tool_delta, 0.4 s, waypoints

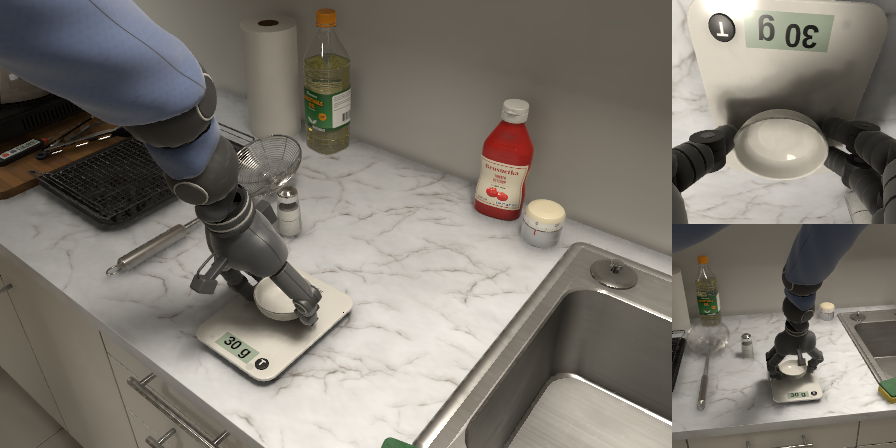R -82 566 612, 22 94 27, -78 0 63, 75, tips 0 -52 176, 15 44 178, -15 46 178. Camera 612, 0 59 81, 100 1 0

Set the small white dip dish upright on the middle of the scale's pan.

R499500496501500500514t500492500i500510500m500510500
